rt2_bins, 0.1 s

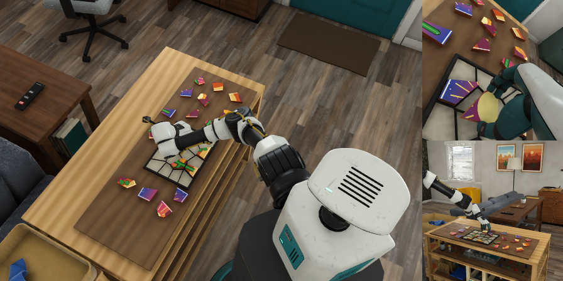R 136 -684 71, -1 -1 -100, -85 -53 2, 46, tips 15 14 124, 24 77 125, 6 73 125, -10 43 56, -22 42 51. Base. Camera 359 170 1428, -21 -50 -84, -93 37 2

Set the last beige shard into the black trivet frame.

0 126 126 125 127 128 126 171 128 128 128 128 128 128 128 128 128 128 128 128 128 128 128 128 128 128
